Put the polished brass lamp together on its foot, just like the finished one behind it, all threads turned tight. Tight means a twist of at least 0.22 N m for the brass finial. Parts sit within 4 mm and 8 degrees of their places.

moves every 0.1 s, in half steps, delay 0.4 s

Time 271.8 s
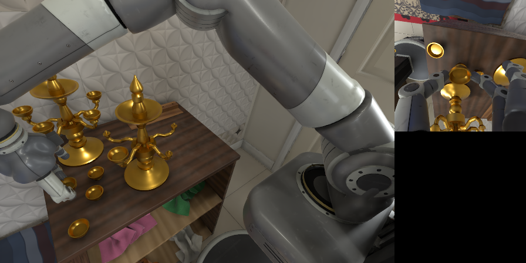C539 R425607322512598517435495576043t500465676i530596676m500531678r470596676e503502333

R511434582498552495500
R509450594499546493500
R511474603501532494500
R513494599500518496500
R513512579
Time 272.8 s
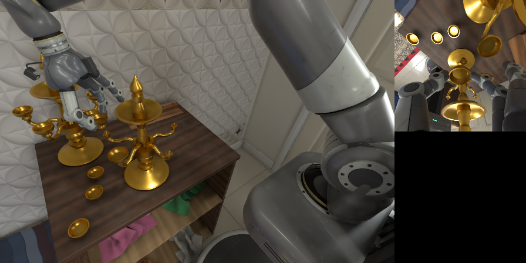C539 R438581358524597502505497600043t500465676i530596676m500531678r470596676e516491344

R498510499
R498520499499500497500
R500522500
R500518500501500498500
R500514500
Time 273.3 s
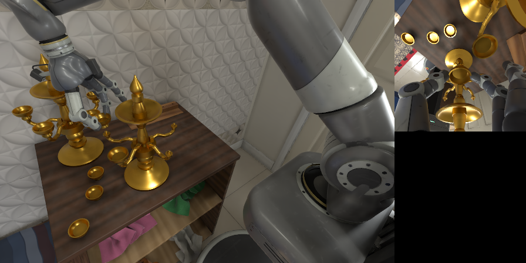C539 R438582360525597502506496600043t500465676i530596676m500531678r470596676e516492346

R500512500
R500508500
hold
hold
hold
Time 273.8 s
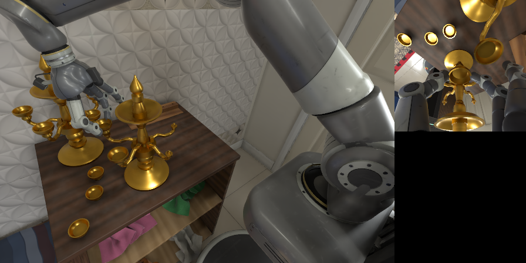C539 R438588360526596502505496600043t500465676i530596676m500531678r470596676e514495346

R500504500
R500510500t500512497i500499501m500484495r500499500
Rt500504499i500499500m500494499
R500504500t500499500i500500499m500501500r500501500
Rt500498500i500501500m500502500r500501500
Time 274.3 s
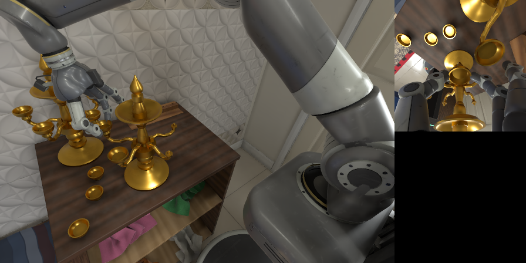C539 R438588360526596502505496600043t500465676i530596676m500531678r470596676e514495346

Rt500496500i500501500m500503500
Rt500495500m500504500
Rt500494500i500513493m500506500r500514492
Rt500496500i500517490r500517491
Ri500520488r500516490
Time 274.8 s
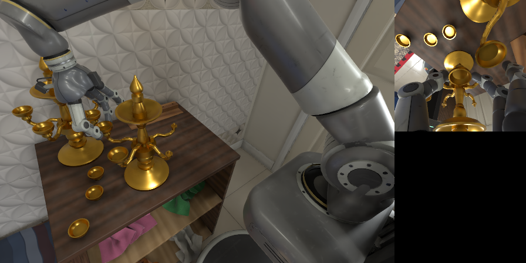C539 R438590360526596502505496600047t500463676i530596675m500534678r470596676e514495347

Ri500516489r500515489
Ri500511491r500512490
Ri500506494r500510492
Ri500504496
hold
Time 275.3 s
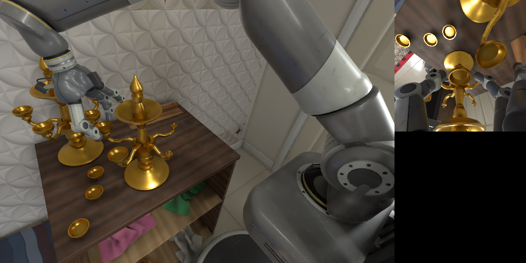C539 R438590360526596502505496600058t500458675i530615665m500540678r470612667e514495347

R500494500500498500500t500499500i500505496m500501500
R501472498499490497500i500505496
R501446494500482496500i500505496
R502422480499470493500i500502498
R504414463501460489500
R505440434502452488500
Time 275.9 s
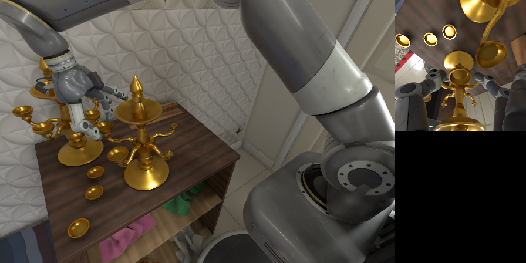C539 R438590360526596503505496600059t500458675i530621661m500540678r470624657e514495346

R504478411504448489500
R502518402503444490500
R496546408504442493500e490500469
R489566421502442497500
R485576432500442500500
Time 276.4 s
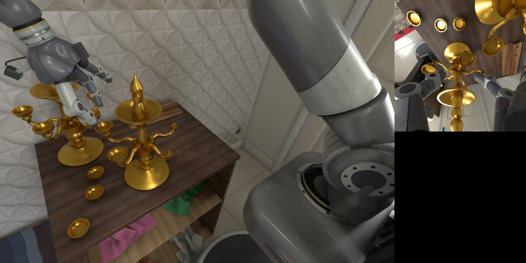C539 R439572352530595512474496596060t500457675i530625657m500541678r470624657e515490338

R484586450499442502500
R485594469499444502500
R485598498499446502500
R487600520497450501500
R492600530497454501500e487528536
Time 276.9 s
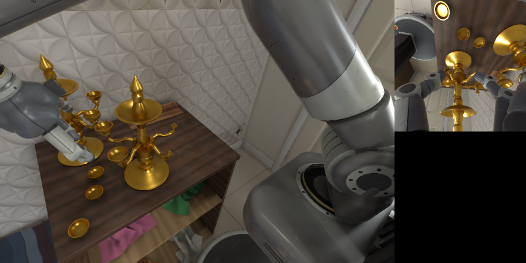C539 R436585329524592530427496568060t500457675i530625657m500541678r470624657e512490329

R496596528499462502500e488530534
R498580520499476502500
R501560510499488502500
R502532505
R501510503499498502500
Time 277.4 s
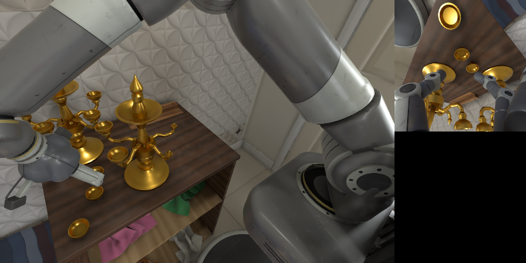C539 R432611329507592537403498525060t500457675i530625657m500541678r470624657e507496332

hold
hold
R499520502
R499540502
R499540502
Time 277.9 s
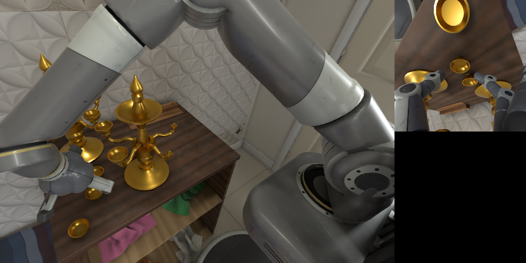C539 R432625332502593538401497512060t500457675i530625657m500541678r470624657e504502335

R500528500
hold
R502504501
R500500500
Rt500504500m500496500
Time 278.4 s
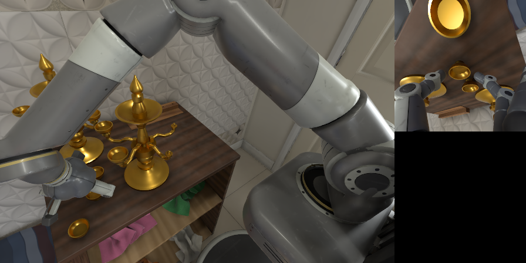C539 R432631332502593538401497512060t500457675i530625657m500541678r470624657e502505336

Rm500495500
Rt500505500
Rt500504500m500495500
Rt500504500m500495500
Rt500504500m500495500
Rt500504500m500495500
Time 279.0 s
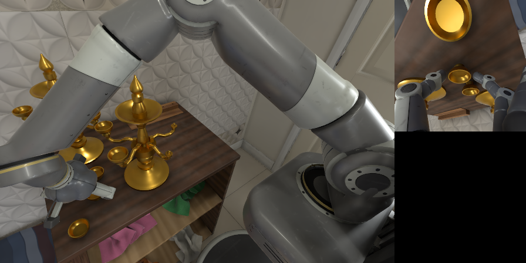C539 R432633332502593537401497512054t500460676i530625657m500537678r470624657e501506336

Rt500501500m500499500
Rt500505499i500497503m500491498r500497503
Rt500511497i500493506m500483495r500493506
Rt500514496i500493506m500478493r500493506
Ri500492506r500492506
Rt500515496i500492506m500478493r500492506
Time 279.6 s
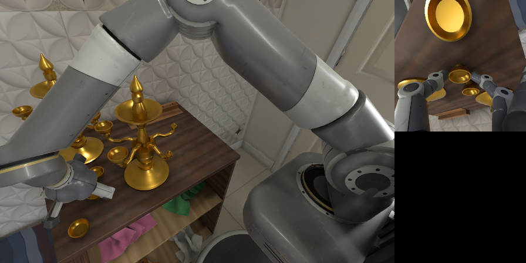C539 R432633332502593537401497512046t500464676i530625657m500533678r470624657e501506336

Ri500492506r500492506
Ri500492505r500492505
Rt500514497i500492505r500492505
Ri500492505r500492505
Ri500492505r500492505
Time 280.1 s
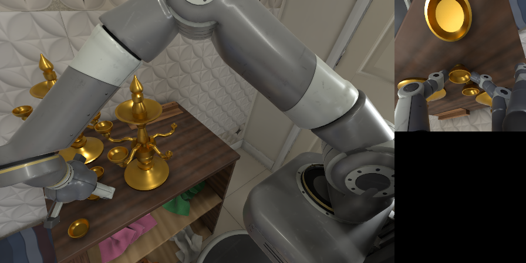C539 R432633332502593537401497512042t500465675i530614666m500531678r470613666e501506336

hold
hold
R500470500500510500500
R501438498500520500500
R504412497500530500500e522466494
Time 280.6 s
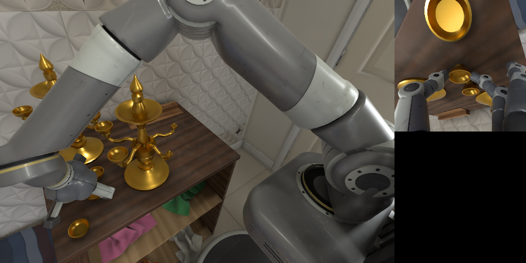C539 R432633332502593537401497512042t500465675i530602674m500531678r470601674e501506336

R508398498500540500500e523464492
R511394497500546500500e523464488
R515392494501550498500e521468482
R521394496501554498500e520470484
R524394498501556498500
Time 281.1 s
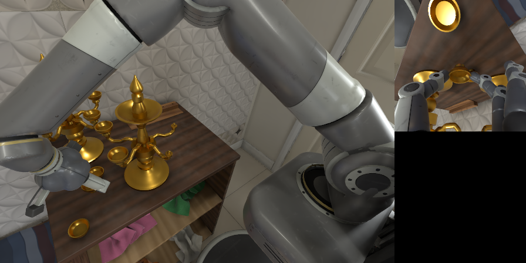C539 R433619332508593537405496530042t500465675i530600675m500531678r470599675e504501334

R528396507499558497500
R529398514500560496500
R527402529500560496500
R525406541499560497500
R521414560499562497500
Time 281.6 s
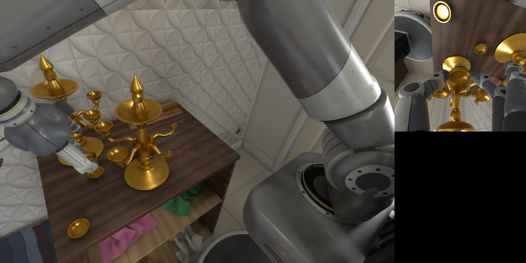C539 R438590330524593529430496571042t500465675i530600675m500531678r470599675e511491331

R518422574499562497500
R514434586499560497500
R515444593499558497500e497518542
R518460604499554497500
R520480607499552497500
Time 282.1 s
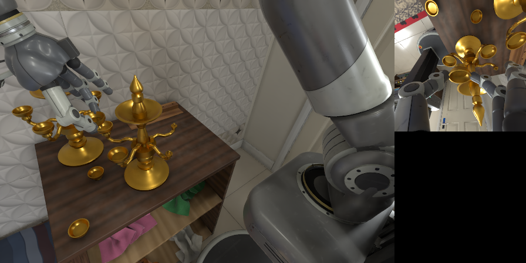C539 R445564341536593510480498598042t500465675i530599675m500531678r470599675e517485332

R524504605499548497500
R530528599499544497500
R531556584498536499500
R529578567498528499500
R520590546500514500500
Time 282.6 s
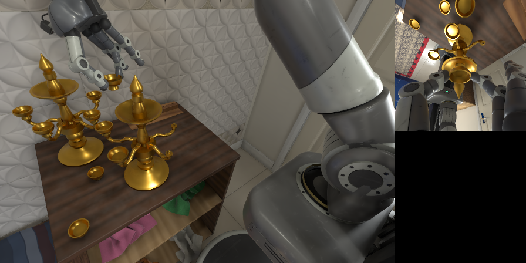C539 R450553367537592489532499595042t500465675i530600675m500531678r470599675e518489343

R513596530502504501500
R507582516
R504562505e502510517
R502532501
hold
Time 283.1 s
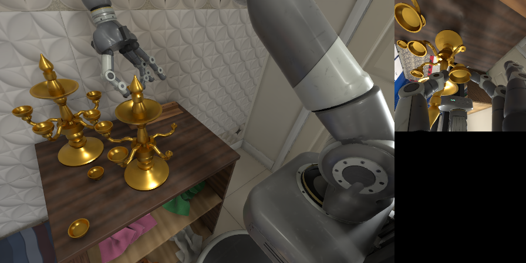C539 R457572385534591478554499584042t500465675i530599675m500531678r470599675e520495355

hold
hold
R498510499
R499520497
R499522497
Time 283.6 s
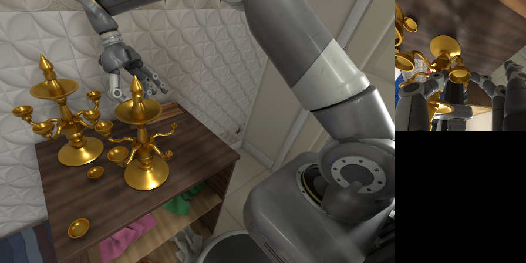C539 R458584387534592479554499584042t500465675i530599675m500531678r470599675e520498359

R500516500
R502508501
R502502501
hold
hold
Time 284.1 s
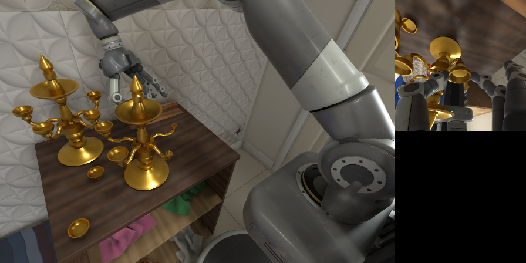C539 R457587386534592479554499584042t500465675i530599675m500531678r470599675e520499359

R500506500498500499500
R500512500t500511497m500483495
Rt500504499m500494499
Rt500499500m500501500
Rt500498500m500502500
Rt500497500m500503500
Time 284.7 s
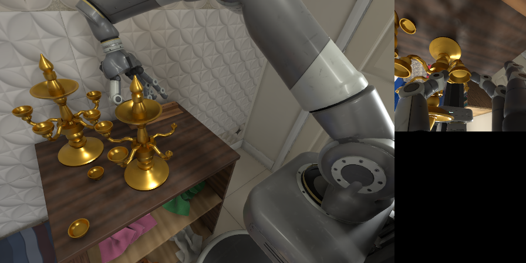C539 R458589386534591478554499584042t500465675i530599675m500531678r470599675e520499360

Rt500496500m500503500
Rt500493500i500512492m500507500r500512492
Rt500495500i500518488r500515491
Ri500519487r500516490
Ri500514489r500514490
Ri500508493r500508494
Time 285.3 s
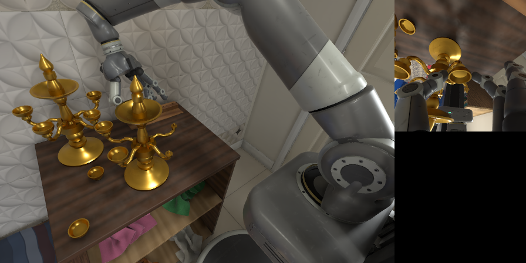C539 R458590386534591478554499584049t500462675i530599675m500535678r470599675e519500360

Ri500505496r500505495
Rr500505496
Ri500501499
R500496500500502500500
R501470498502512501500i500501499
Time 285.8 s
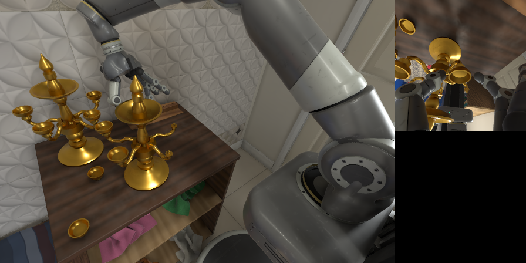C539 R458590386534591478554499584059t500458675i530621660m500540678r470620661e519500360

R504440497502526501500i500503497
R508416490503540504500i500503497
R513408480503552504500i500504496
R520412463503558502500
R525424447503558502500
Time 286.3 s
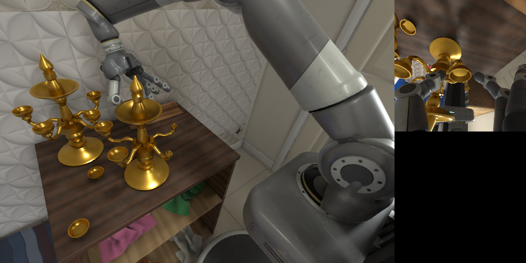C539 R457587386533592477558499582059t500458675i530621661m500540678r470625657e520499360

R529446424503554502500
R529470406504546500500
R524494396504530500500e556448437
R516510394504514500500
R507518394504504500500
